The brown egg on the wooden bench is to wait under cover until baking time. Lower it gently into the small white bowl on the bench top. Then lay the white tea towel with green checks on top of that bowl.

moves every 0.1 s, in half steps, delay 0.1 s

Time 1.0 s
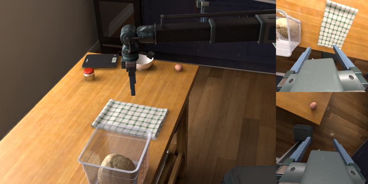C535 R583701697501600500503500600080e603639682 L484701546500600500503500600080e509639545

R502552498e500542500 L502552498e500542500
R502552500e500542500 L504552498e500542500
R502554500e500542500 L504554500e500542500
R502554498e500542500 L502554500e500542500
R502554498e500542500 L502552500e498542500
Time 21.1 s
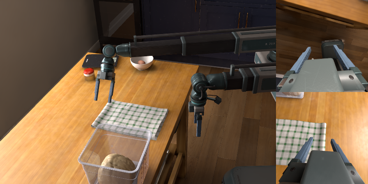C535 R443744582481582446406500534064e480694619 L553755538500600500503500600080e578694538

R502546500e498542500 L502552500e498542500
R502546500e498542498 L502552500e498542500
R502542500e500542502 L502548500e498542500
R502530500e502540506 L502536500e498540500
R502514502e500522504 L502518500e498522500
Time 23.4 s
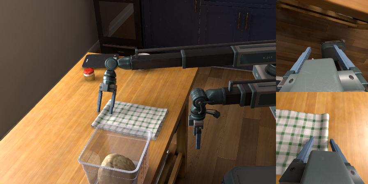C535 R443760582481581444406501534051e480709620 L553772538500600500503499600080e578709538

R502498502502500502490
R500498500502500502490
R500498500500500500493
R500498502500500500493
R500498500500500500490
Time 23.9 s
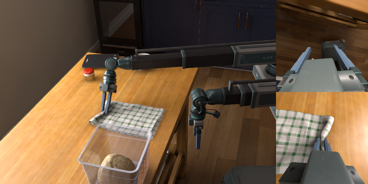C535 R443760582480581444406501534026e480709620 L553772538500600500503500600080e578709538

R502498500502500500490
R502498500502500500495
hold
R502498500
hold
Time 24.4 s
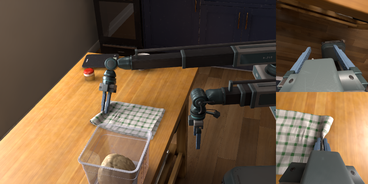C535 R443760582480581444406500534010e480709620 L553772538500600500503500600080e578709538

hold
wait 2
R500496502 L502496502
R500490502 L502490502
R502482500e502484498 L502482500e500484500
R502472500e502476498 L502472500e500476500
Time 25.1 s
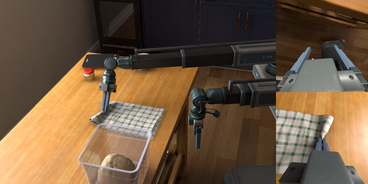C535 R443759582481581445406500534004e480707620 L553770538500600500503500600080e578707538

R502462500e502468500 L502464500e498468500
R502454500e502462502 L502456500e498462500
R502446500e504458502 L502450500e498458500
R502440500e504456506 L502442500e498456500
R502440500e504458506 L502440500e498458500
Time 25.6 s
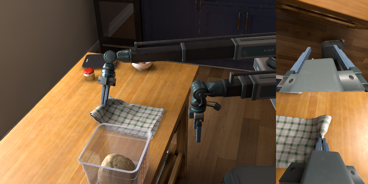C535 R443748582480581444406500534004e480699620 L553760538500600500503499600080e578699538

R502442500e502458504 L500440500e498458500
R502446500e502458502 L500442500e498458500
R502444500e502458502 L502440500e500458500
R502444500e502458502 L504440500e500458500
R502444502e502458502 L502440500e500458500
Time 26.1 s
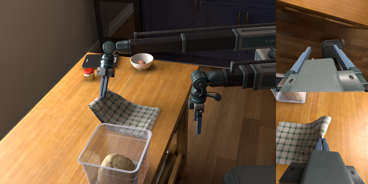C535 R443734582480580443406500534004e481684621 L553747538500600500503500600080e578684538

R502446500e502458500 L502440500e498458500
R502446500e502458500 L502442500e498458500
R502444500e502458500 L502442500e498458500
R502444500e502458502 L502442500e498458500
R502444500e502458500 L502442500e498458500
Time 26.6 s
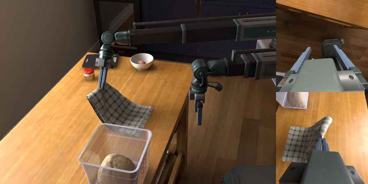C535 R443723582480580443406500534004e481674621 L553735538500600500503499600080e578674538

R502446500e502458500 L502442500e498458500
R502444500e502458502 L502440500e498458500
R502444500e502458502 L502442500e498458500
R502444500e502458502 L502440500e498458500
R502444500e502458502 L502440500e498458500
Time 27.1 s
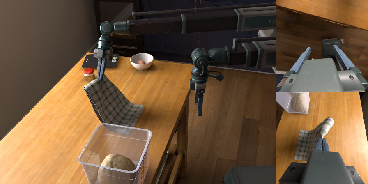C535 R443710582480580443406500534004e481661621 L553723538500600500503500600080e578661538

R502446500e502458500 L502442500e498458500
R502446500e502458500 L502442500e498458500
R502444500e502458502 L502440500e498458500
R502444500e502458502 L502442500e498458500
R502448500e502458500 L502444500e498458500
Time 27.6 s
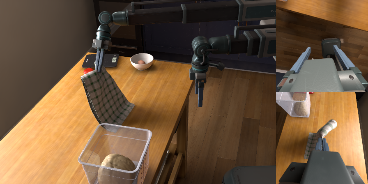C535 R443697582480580443406500534004e480646621 L553709538500600500503500600080e578646538

R504456500e500458496 L502452500e498458500
R504466500e500466496 L502464500e500466500
R502476500e500482498 L502478500e500482500
L502490500
hold
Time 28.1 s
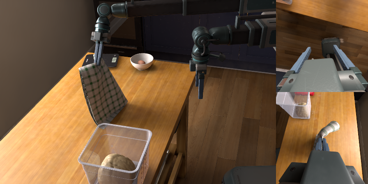C535 R443690582481581445406500534004e480639620 L553702538500600500503499600080e578639538

hold
hold
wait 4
R511494523500514500500
R519494549500530500500
R528494572500542502500
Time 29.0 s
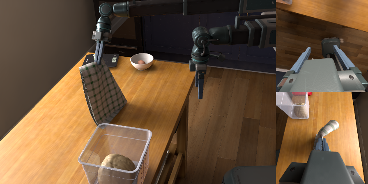C535 R445690587475581447410501544004e486639623 L552702538500600501503499600080e578639538

R531494584500550500500
R533496588500552500500
R533496590502552500500
R535496588502554500500
R535496588500554500500
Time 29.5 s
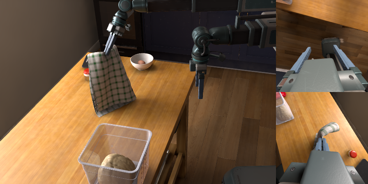C535 R453690611452581466442500581004e508639633 L553702538500600500503499600080e578639538

R537496588500552500500
R537498588500552500500
R537498588500554498500
R539498588500554500500
R541496587502554500500
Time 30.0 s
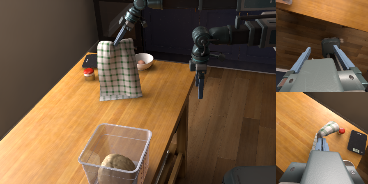C535 R463690636441581493489501599003e524639640 L553702538500600500503500600080e578639538

R541496587502554500500
R541496589500554500500
R543498587500552500500
R545498587500542498500
R547496591500532500500
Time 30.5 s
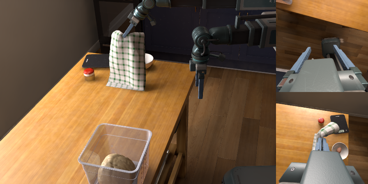C535 R473690658444581519532500595003e532639644 L553702538500600500503500600080e578639538

R548496595500518500500
R550496595
R552496595
R553496591
R542496575
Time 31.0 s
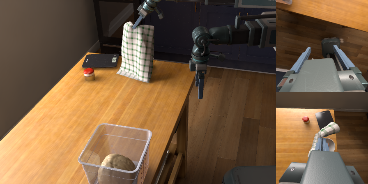C535 R486690685447581525542500591003e543639661 L553702538500600500503499600080e578639538

R531496552
R516496527
hold
hold
hold
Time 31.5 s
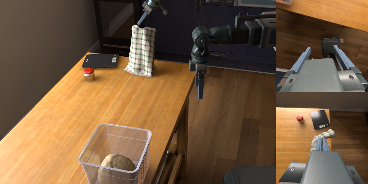C535 R491690694447581525542500591003e548639672 L552702538500600500503500600080e577639538

R504496498
hold
hold
hold
hold
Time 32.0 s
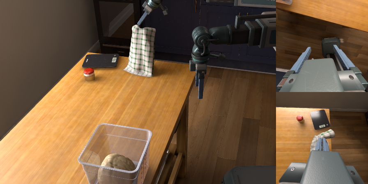C535 R491690694447581525542500591003e549639671 L553702538500600500503500600080e578639538

hold
hold
hold
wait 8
L502498500
R502504500e500508500 L502506500e500508500
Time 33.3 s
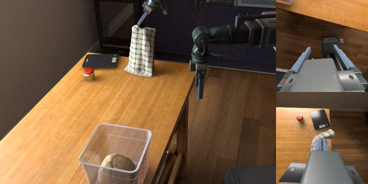C535 R491690694447581525542500591003e549639671 L553702538500600500503500600080e578639538

R502518500e500522500 L502520500e500522500
R502534500e498536500 L502534500e500536500
R502546500e496542502 L502546500e500542500
R504554498e492544504 L504556498e502544500
R504552498e494544502 L504554498e502544500
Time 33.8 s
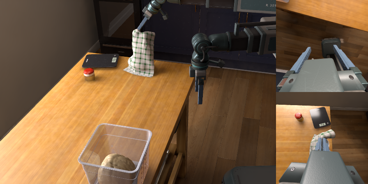C535 R491700694448582524542500591003e548648672 L553711538500600500503500600080e578648538

R504548500e498542502 L502554498e500542500
R502546500e498542500 L502554500e500542500
R502546500e498542500 L502552500e500542500
R502548498e498542500 L502554500e500542500
R502546498e498542500 L502552498e500542500
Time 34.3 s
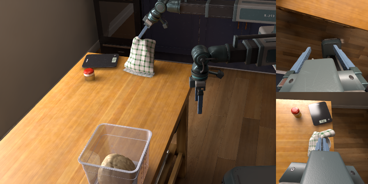C535 R491713694448582524542500591003e548661672 L553724538500600500503500600080e578661538

R502540498e502542498 L502546498e500542500
R502528500e506538496 L502536500e500538500
R502512500e504520498 L502516500e500520500
hold
hold
